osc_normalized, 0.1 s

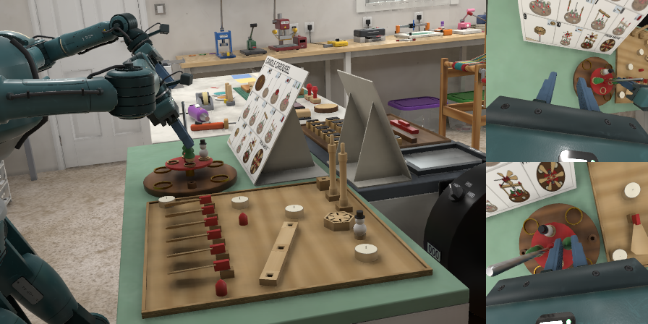R 455 118 118, 45 -1 -89, -1 -100 0, 17. L 430 379 225, 54 -24 -81, -13 -97 20, 38. Base. Camera 429 -1167 450, 11 95 -29, 99 -14 -8

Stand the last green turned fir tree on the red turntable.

[-0.003, 0.000, -0.004, -0.009, 0.004, 0.000, 0.86, 0.000, 0.000, 0.000, 0.000, 0.000, 0.000, 0.31, 0.000, 0.000, 0.000]
